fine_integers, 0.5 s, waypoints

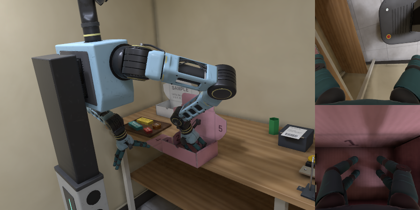R 406 -153 826, 42 0 -91, 0 -100 0, 40, tips 19 -28 131, 19 28 131, -19 28 131, -19 -27 131. L 204 96 786, 30 -4 -95, -93 21 -30, 112, tips 18 94 113, 19 -94 113, -19 -94 113, -19 92 114. Base. Camera -396 -862 1410, 61 73 -31, 74 -66 -10
40632,-15320,82610,30665,34,6824,4001,1866,-2797,13062,1857,2823,13120,-1857,2843,13132,-1857,-2674,13124,20378,9574,78566,-18240,22705,-3273,11170,1823,9432,11314,1857,-9394,11313,-1857,-9440,11309,-1857,9242,11439,0,0,0

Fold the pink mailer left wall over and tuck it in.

40568,-15347,81518,30624,29,6918,4007,1866,-2811,13063,1857,2778,13116,-1857,2438,13152,-1857,-3939,13313,25357,7902,73113,-18641,21950,-3672,11170,1829,9457,11330,1857,-9461,11246,-1857,-9457,11296,-1857,9429,11252,30,33,8
